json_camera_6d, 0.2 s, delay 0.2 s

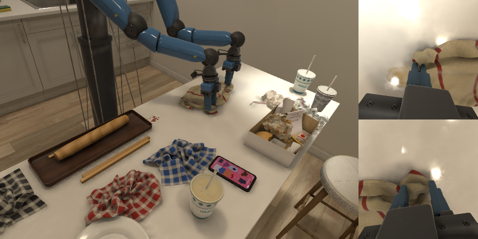R 144 -66 1068, 9 84 54, -51 50 -69, 42. L 259 -201 1235, -7 79 60, -68 41 -61, 3. Base. Camera 1560, 9 -77 -63
{"right": {"position": [0.144, -0.066, 1.068], "rotation": [0.853, 0.214, -0.476, -0.514, 0.504, -0.694], "gripper": 0.042}, "left": {"position": [0.259, -0.201, 1.235], "rotation": [0.734, 0.448, -0.511, -0.676, 0.409, -0.612], "gripper": 0.003}, "base": [0.000, 0.000, 0.000]}

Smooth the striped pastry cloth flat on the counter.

{"right": {"position": [0.140, -0.054, 1.080], "rotation": [0.853, 0.214, -0.476, -0.514, 0.504, -0.694], "gripper": 0.042}, "left": {"position": [0.259, -0.201, 1.235], "rotation": [0.733, 0.449, -0.512, -0.677, 0.409, -0.612], "gripper": 0.000}, "base": [0.000, 0.000, 0.000]}
